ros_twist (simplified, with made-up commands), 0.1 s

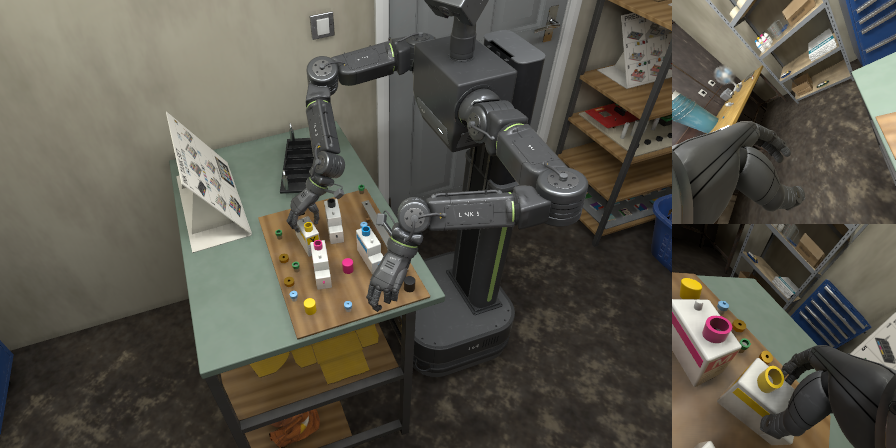R 545 51 93, 0 0 -100, 99 11 0, 46, tips 13 8 105, 20 67 105, 5 67 105, -9 34 55, -18 32 50. L 469 485 233, 0 0 -100, -83 -56 0, 39, tips 13 -14 104, 20 -65 105, 5 -65 105, -8 -34 56, -18 -33 50. Base. Camera 719 1141 1127, -17 -71 -69, -95 30 -7

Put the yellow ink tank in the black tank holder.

right_twist: {linear: {x: -0.003, y: 0.001, z: -0.006}, angular: {x: 0.00, y: 0.00, z: 0.00}}
right_gripper: {position: 0.038}
right_thumb: {thumb_x: 0.000, thumb_y: 0.010, thumb_z: 0.000}
right_index: {index_x: 0.000, index_y: -0.015, index_z: 0.000}
right_middle: {middle_x: 0.000, middle_y: -0.014, middle_z: 0.000}
right_ring: {ring_x: 0.000, ring_y: 0.000, ring_z: 0.000}
right_little: {little_x: 0.000, little_y: 0.000, little_z: 0.000}
left_twist: {linear: {x: 0.000, y: 0.000, z: 0.000}, angular: {x: 0.00, y: 0.00, z: 0.00}}
left_gripper: {position: 0.039}
left_thumb: {thumb_x: 0.000, thumb_y: 0.000, thumb_z: 0.000}
left_index: {index_x: 0.000, index_y: 0.000, index_z: 0.000}
left_middle: {middle_x: 0.000, middle_y: 0.000, middle_z: 0.000}
left_ring: {ring_x: 0.000, ring_y: 0.000, ring_z: 0.000}
left_little: {little_x: 0.000, little_y: 0.000, little_z: 0.000}
cmd_vel: {linear: {x: 0.000, y: 0.000}, angular: {z: 0.00}}
